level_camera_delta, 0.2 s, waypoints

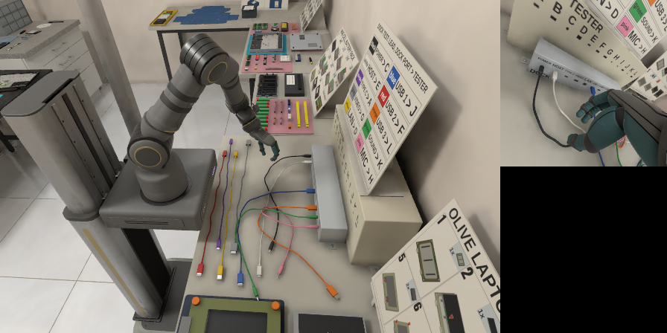R 29 684 812, 4 100 4, 76 -1 -65, 28, tips 12 19 104, 20 59 105, 6 59 105. Base. Camera 776, -4 67 74, 100 5 0

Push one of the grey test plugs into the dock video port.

R486501533500487500500t500500500i500500500m500500500 B500500500
